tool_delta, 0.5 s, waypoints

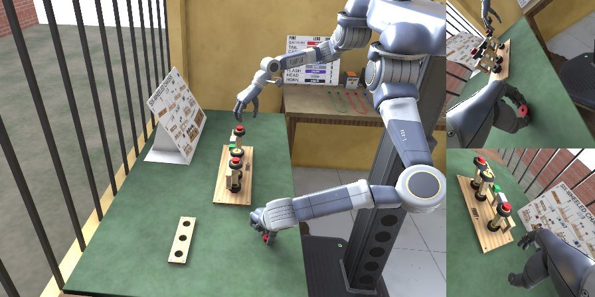R 113 653 1294, 0 100 0, -87 0 -49, 60, tips 15 9 124, 24 84 125, 6 84 126, -10 41 66, -21 39 59. L 146 760 708, -1 100 3, 16 3 -99, 21, tips 15 -27 125, 24 -63 126, 7 -63 126, -10 -40 66, -22 -39 59. Base. Camera 776, 1 53 85, 100 -1 0

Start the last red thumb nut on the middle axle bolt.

R500500500500500500501t500500500i500500500m500500500r500500500l500500499 L500498490500500498484t501491498i499504499m499503498r500500497l501500497 B500500500
